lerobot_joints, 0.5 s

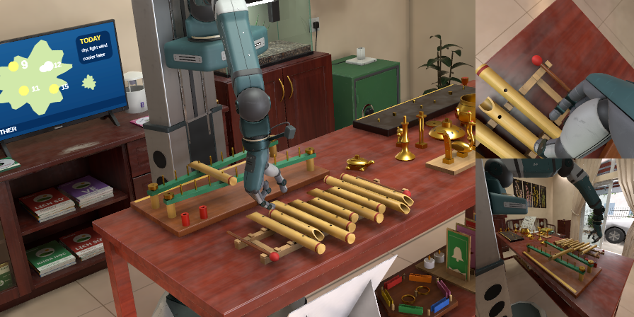R joints 40 71 65 45 64, 545 -363 897, 14 59 -80, -20 -77 -60, 19, tips 15 23 124, 15 71 126, 6 43 74. Torso joints 801. Base. Camera 1426 -1499 1551, -61 70 -36, 77 63 -10
{"j1.pos": 40.4, "j2.pos": 71.0, "j3.pos": 64.7, "j4.pos": 44.8, "j5.pos": 64.0, "grip.pos": 20, "thumb_x.pos": 15.0, "thumb_y.pos": 22.7, "thumb_z.pos": 124.2, "index_x.pos": 15.3, "index_y.pos": 70.9, "index_z.pos": 125.6, "middle_x.pos": 6.1, "middle_y.pos": 43.0, "middle_z.pos": 74.0, "t1.pos": 800.8, "forward.pos": 0.0, "left.pos": 0.0, "turn_left.pos": 0.0}

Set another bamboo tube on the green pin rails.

{"j1.pos": 40.0, "j2.pos": 77.2, "j3.pos": 59.2, "j4.pos": 43.6, "j5.pos": 64.5, "grip.pos": 20, "thumb_x.pos": 15.2, "thumb_y.pos": 22.9, "thumb_z.pos": 124.2, "index_x.pos": 15.2, "index_y.pos": 70.4, "index_z.pos": 125.6, "middle_x.pos": 6.1, "middle_y.pos": 43.4, "middle_z.pos": 73.5, "t1.pos": 800.8, "forward.pos": 0.0, "left.pos": 0.0, "turn_left.pos": 0.0}
